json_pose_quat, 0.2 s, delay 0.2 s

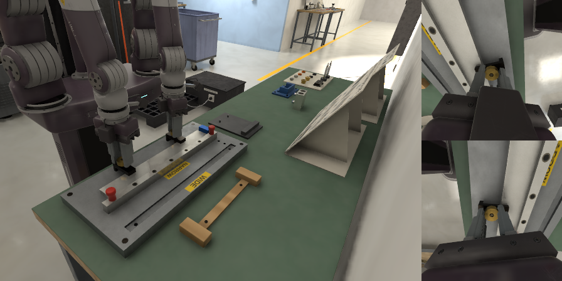R 310 -142 46, -1 0 -100, 97 26 -1, 27. L 308 58 45, 0 0 -100, -91 41 0, 29. Base. Camera 799 -440 453, -48 69 -54, 80 60 5
{"right": {"position": [0.310, -0.142, 0.046], "rotation": [0.004, -0.608, -0.794, 0.002], "gripper": 0.027}, "left": {"position": [0.308, 0.058, 0.045], "rotation": [0.000, 0.542, -0.841, -0.002], "gripper": 0.029}, "base": [0.000, 0.000, 0.000]}

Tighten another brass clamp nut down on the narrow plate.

{"right": {"rotation": [-0.003, -0.883, -0.470, 0.001], "gripper": 0.000}, "left": {"position": [0.308, 0.058, 0.046], "rotation": [0.001, 0.145, -0.989, -0.002], "gripper": 0.000}}
